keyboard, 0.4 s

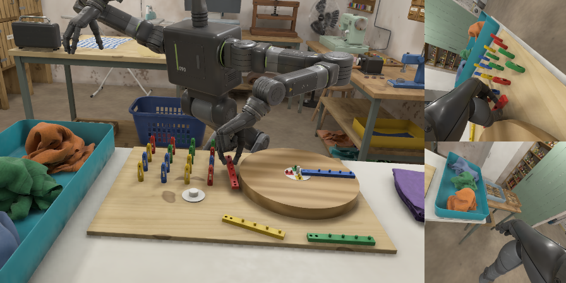R -428 237 1243, 0 100 0, -62 0 -79, 96, tips 15 -12 123, 21 106 124, 4 106 125, -13 107 122, -28 104 102. L 71 460 873, 3 93 -37, 100 0 9, 5, tips 15 -33 124, 16 -62 125, 7 -44 67, -10 -40 58, -22 -40 53. Base. Camera 510, 2 42 91, 100 -4 0

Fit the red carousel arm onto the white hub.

L> d4 r40 s3 q21 x5 index 0 1 0 middle 0 -1 -2 little 0 -1 -1
